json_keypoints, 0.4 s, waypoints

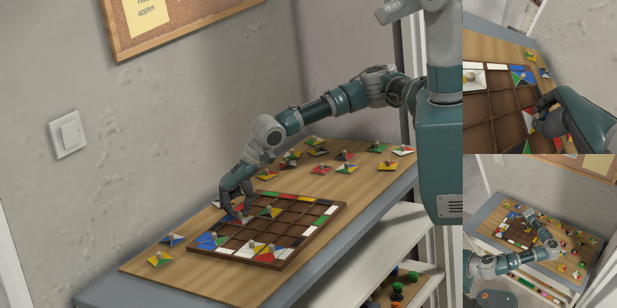R 579 -242 870, 0 1 -100, 93 38 0, 8, tips 15 34 124, 24 59 126, 6 56 125, -10 42 58, -22 41 52. Base. Camera 43 1323 1691, 30 -88 -37, -95 -26 -16
{"arm": {"points": [579.0, -243.4, 990.4, 565.7, -247.1, 870.3, 591.7, -236.5, 870.4], "thumb": [15.1, 34.3, 124.3], "index": [24.2, 58.6, 125.9], "middle": [6.3, 56.3, 125.4], "ring": [-10.2, 41.5, 57.9], "little": [-21.6, 41.2, 52.4]}, "base": [0.0, 0.0, 0.000]}

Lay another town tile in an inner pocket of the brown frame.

{"arm": {"points": [592.2, -262.6, 1021.3, 570.6, -270.0, 901.1, 614.6, -252.6, 901.5], "thumb": [15.1, 25.7, 124.3], "index": [24.2, 69.0, 125.9], "middle": [6.3, 67.1, 125.4], "ring": [-10.2, 41.5, 59.9], "little": [-21.6, 39.2, 55.4]}, "base": [-0.2, 0.0, 0.000]}
